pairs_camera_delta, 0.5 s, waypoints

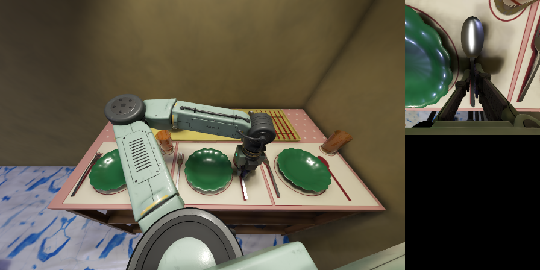R 160 151 553, 0 69 73, 100 0 0, 7. Base. Head -14 47. Camera 534, 0 -68 -73

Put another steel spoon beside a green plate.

position x=+0 y=+4 z=+5 rotation rx=+0.1 ry=+0.1 rz=-0.1 grip=+13 | base forward=+0 left=+0 turn_left=+0.0 | head pan=-0.1 tilt=+0.0
